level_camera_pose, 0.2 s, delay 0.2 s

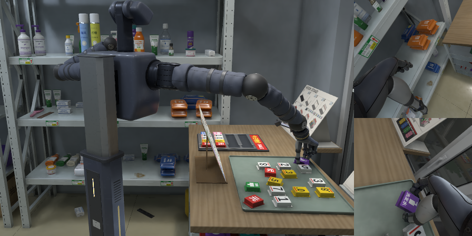R 564 545 1317, 0 100 0, 76 0 65, 55, tips 15 11 124, 23 81 126, 6 82 126, -10 40 66, -22 39 59. L -288 242 1818, 0 100 0, -58 0 -81, 96, tips 15 12 123, 21 -106 124, 4 -106 125, -12 -107 122, -28 -104 102. Base. Camera 571, 0 26 97, 100 0 0
R641636579500600500576500565055t500500500i500500500m500500500r500500500l500500500 L428561705500600500442500419096t500500500i500500500m500500500r500500500l500500500 B500500500

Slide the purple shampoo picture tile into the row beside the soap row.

R641636580500600500576500565026t501510499i500491500m500489498
